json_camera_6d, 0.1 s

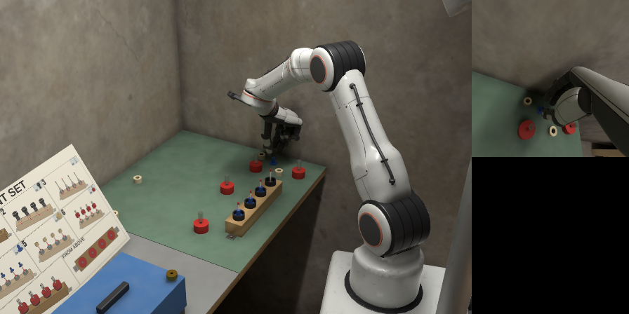R 125 -33 1861, -5 82 57, 67 -40 63, 17, tips 22 47 177, 34 86 178, 9 86 178, -14 57 94, -31 55 84. Base. Camera 959, -1 -87 -49
{"arm": {"position": [0.125, -0.033, 1.861], "rotation": [-0.740, -0.414, 0.530, 0.671, -0.399, 0.625], "gripper": 0.017, "thumb": [0.022, 0.047, 0.177], "index": [0.034, 0.086, 0.178], "middle": [0.009, 0.086, 0.178], "ring": [-0.014, 0.057, 0.094], "little": [-0.031, 0.055, 0.084]}, "base": [0.000, 0.000, 0.000]}

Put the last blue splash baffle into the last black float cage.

{"arm": {"position": [0.125, -0.031, 1.863], "rotation": [-0.740, -0.414, 0.530, 0.671, -0.399, 0.625], "gripper": 0.017, "thumb": [0.022, 0.047, 0.177], "index": [0.034, 0.086, 0.178], "middle": [0.009, 0.086, 0.178], "ring": [-0.015, 0.058, 0.093], "little": [-0.030, 0.055, 0.085]}, "base": [0.000, 0.000, 0.000]}
